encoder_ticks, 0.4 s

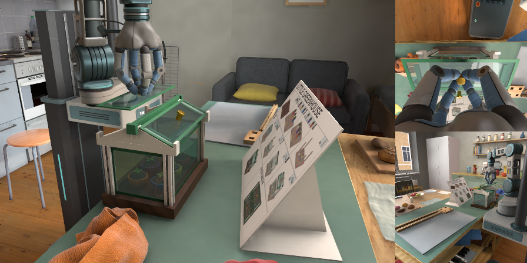R joints 78 -47 0 103 -2 78 -79, 372 -324 1063, 0 1 -100, 65 76 1, 11, tips 0 -15 156, 15 0 156, 0 14 157, -15 0 156. Torso joints 578. Base. Camera 795 -989 1234, -35 87 -35, 93 38 1
2933,1518,2044,3219,2023,2932,1154,11,0,-15,156,15,0,156,0,14,157,-15,0,156,578,0,0,2048

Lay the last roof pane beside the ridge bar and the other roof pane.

2938,1513,2055,3241,2048,2893,1130,0,0,-3,149,-6,0,145,0,-7,145,6,0,145,578,0,0,2048
